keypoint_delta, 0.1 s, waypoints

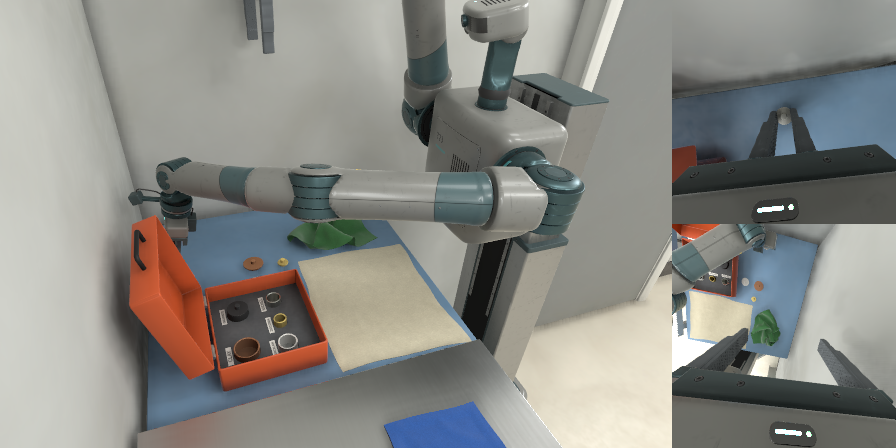R -169 235 1069, 0 100 0, -39 0 92, 128. L -386 721 835, -20 98 -6, -31 0 95, 23. Base. Camera 749, 1 57 82, 100 -2 0

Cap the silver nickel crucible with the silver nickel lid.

R500500500500500500500500500 L500503500499500500499500500 B501500499
